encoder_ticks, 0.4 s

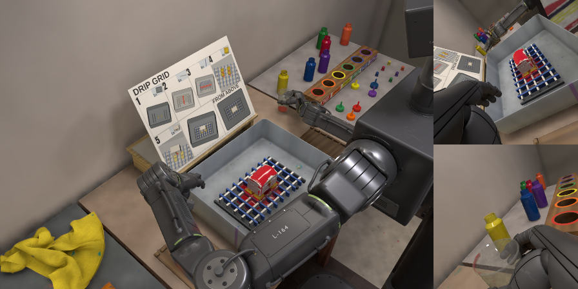R joints 8 10 0 79 -49 -31 139, 610 -344 61, 90 15 -41, 17 -98 1, 40, tips 13 12 105, 18 64 105, 3 65 105, -11 64 102, -23 74 92. L joints 19 79 -27 107 110 -65 -62, 414 333 202, 0 0 -100, -26 97 0, 81, tips 12 21 98, 18 -99 98, 3 -99 99, -10 -100 96, -24 -97 79. Torso joints 803. Base. Camera -100 756 1060, 50 -51 -70, -71 -70 0
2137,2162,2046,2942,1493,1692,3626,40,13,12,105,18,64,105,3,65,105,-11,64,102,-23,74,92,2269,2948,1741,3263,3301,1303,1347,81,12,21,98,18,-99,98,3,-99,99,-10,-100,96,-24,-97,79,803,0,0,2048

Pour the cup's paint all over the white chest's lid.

2139,2155,2050,2927,1474,1702,3639,25,13,25,103,18,58,104,3,61,105,-11,63,102,-23,74,92,2270,2947,1741,3262,3301,1301,1348,81,12,21,98,18,-99,98,3,-99,99,-10,-100,96,-24,-96,79,803,0,0,2048
